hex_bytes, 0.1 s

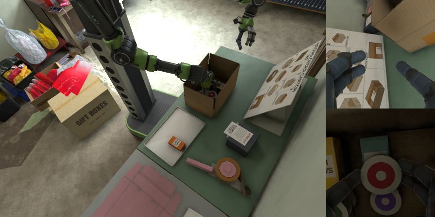R 122 953 672, 21 97 -16, -60 0 -80, 49, tips 0 -34 145, 12 32 146, -12 33 146. L 317 802 875, -17 43 -89, -46 76 46, 44, tips 0 31 145, 12 -29 146, -12 -30 146. Base. Camera 1007, -14 84 53, 99 16 0

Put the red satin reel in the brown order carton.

8008008008008008009998007DC802800822801800822801800800800800800800A67800800800800800800800800800800800800
